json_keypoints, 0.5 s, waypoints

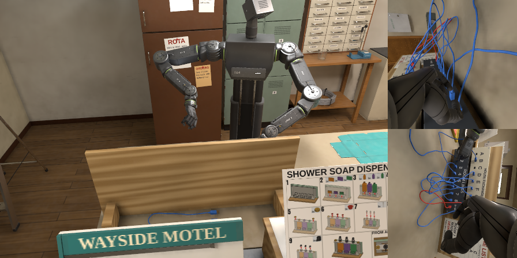R 472 -302 185, 56 -47 -68, 64 77 0, 16, tips 14 19 91, 14 59 91, 5 36 62, -8 34 56, -18 33 50. L 645 60 87, 72 16 -68, -20 98 2, 13, tips 14 -21 91, 14 -57 92, 5 -36 62, -8 -34 54, -18 -33 49. Base. Camera 1737 31 1019, -82 -19 -54, -20 98 -4
{"right": {"points": [405.0, -246.0, 266.5, 460.7, -316.0, 184.5, 483.7, -288.4, 184.5], "thumb": [13.8, 19.1, 90.9], "index": [14.3, 58.9, 91.1], "middle": [4.8, 36.2, 62.4], "ring": [-8.1, 33.7, 55.6], "little": [-17.9, 32.9, 50.2]}, "left": {"points": [558.7, 41.1, 168.9, 641.6, 76.2, 87.9, 648.0, 44.2, 87.1], "thumb": [13.9, -21.4, 90.8], "index": [14.2, -56.9, 91.9], "middle": [5.5, -36.3, 62.3], "ring": [-8.1, -33.5, 54.2], "little": [-18.2, -33.5, 48.7]}, "base": [0.0, 0.0, 0.000]}

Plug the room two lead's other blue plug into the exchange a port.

{"right": {"points": [405.4, -245.7, 266.4, 461.0, -315.7, 184.5, 484.0, -288.2, 184.4], "thumb": [13.8, 18.4, 91.0], "index": [14.3, 58.8, 91.2], "middle": [4.8, 36.2, 62.5], "ring": [-8.2, 33.6, 55.6], "little": [-17.6, 33.1, 49.8]}, "left": {"points": [452.5, 62.2, 170.4, 517.6, 125.0, 89.5, 536.6, 94.3, 89.0], "thumb": [14.0, -19.1, 90.8], "index": [14.3, -59.7, 91.4], "middle": [5.5, -36.3, 61.9], "little": [-18.2, -32.5, 49.7]}}
